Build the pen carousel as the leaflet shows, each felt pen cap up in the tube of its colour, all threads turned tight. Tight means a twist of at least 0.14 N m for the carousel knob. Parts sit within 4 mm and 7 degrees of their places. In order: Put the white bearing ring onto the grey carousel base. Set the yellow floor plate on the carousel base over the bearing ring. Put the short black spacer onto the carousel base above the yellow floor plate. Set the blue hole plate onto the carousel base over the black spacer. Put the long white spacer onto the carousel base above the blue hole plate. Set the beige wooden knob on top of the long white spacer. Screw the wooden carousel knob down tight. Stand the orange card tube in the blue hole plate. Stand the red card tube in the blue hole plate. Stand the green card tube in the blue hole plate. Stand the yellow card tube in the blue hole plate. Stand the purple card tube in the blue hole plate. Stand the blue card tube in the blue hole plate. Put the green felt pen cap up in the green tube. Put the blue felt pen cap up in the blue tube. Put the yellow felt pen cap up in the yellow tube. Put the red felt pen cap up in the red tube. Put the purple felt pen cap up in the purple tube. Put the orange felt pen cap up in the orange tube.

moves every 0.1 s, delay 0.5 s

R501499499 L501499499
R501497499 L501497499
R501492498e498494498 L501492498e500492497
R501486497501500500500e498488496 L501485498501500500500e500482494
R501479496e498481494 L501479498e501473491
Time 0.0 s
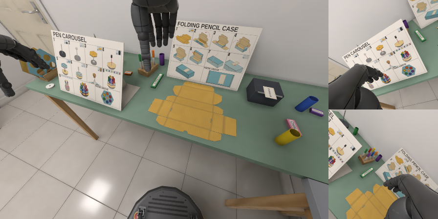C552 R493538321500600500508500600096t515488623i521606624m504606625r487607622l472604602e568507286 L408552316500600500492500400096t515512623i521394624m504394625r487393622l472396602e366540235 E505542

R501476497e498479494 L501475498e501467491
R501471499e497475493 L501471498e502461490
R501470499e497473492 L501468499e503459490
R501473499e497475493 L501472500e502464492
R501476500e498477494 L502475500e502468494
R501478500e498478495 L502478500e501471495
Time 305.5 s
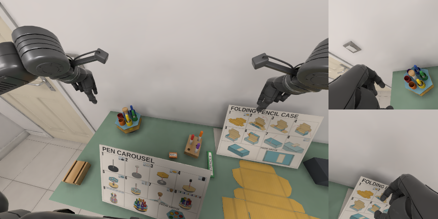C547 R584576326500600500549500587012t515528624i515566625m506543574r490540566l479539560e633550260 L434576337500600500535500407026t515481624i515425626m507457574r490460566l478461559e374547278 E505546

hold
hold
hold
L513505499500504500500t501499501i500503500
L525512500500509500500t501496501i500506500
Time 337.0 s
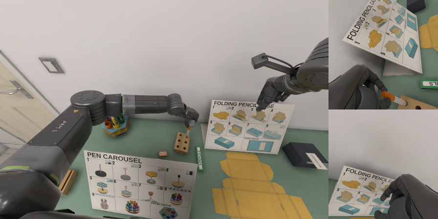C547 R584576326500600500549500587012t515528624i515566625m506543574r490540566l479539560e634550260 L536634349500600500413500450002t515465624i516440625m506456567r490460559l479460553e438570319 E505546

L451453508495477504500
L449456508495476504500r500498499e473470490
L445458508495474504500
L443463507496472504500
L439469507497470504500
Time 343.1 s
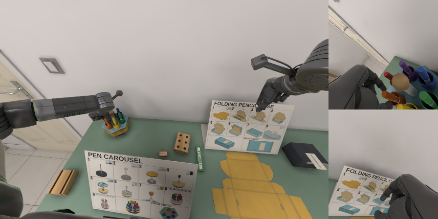C547 R585576326500600500549500587012t515528624i515566625m506543574r490540566l479539560e634550259 L415637358499600500588501453012t516472624i515435626m506455570r490459563l478460556e385561293 E505546

L514459483
L508475489m500501501l500501501
L504488494
hold
hold
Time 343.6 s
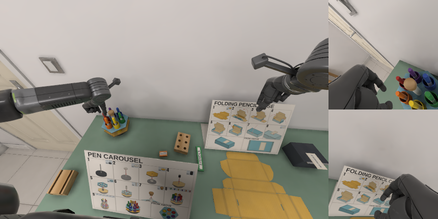C547 R585576326500600500549500587012t515528624i515566625m506543574r490540566l479539560e634549260 L420613352499600501588501453012t516472624i515435626m507456573r490459565l478460559e383552290 E505546

hold
hold
hold
hold
hold
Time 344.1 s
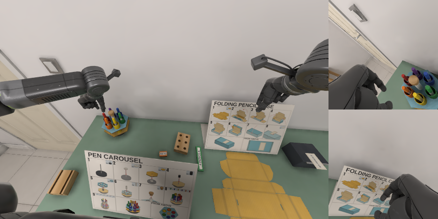C547 R585577326500600500549500587012t515528624i515566625m506543574r490540566l479539560e634550259 L424605349499600500588501453012t516472624i515435626m507457574r490460566l478461560e383550290 E505546

hold
hold
hold
hold
hold
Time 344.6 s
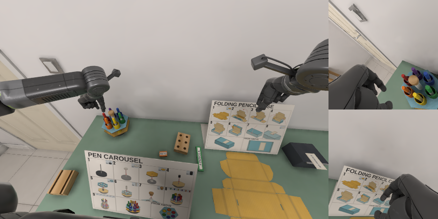C547 R585576326500600500549500587012t515528624i515566625m506543574r490540566l479539560e634550260 L423606349499600500588501453012t516472624i515435626m507457574r490460566l478461560e383550290 E505546

hold
hold
hold
hold
hold
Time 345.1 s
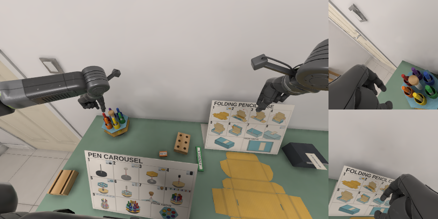C547 R585576326500600500549500587012t515528624i515566625m506543574r490540566l479539560e634550259 L423606349499600500588501453012t516472624i515435626m507457574r490460566l478461560e383550290 E505546

done
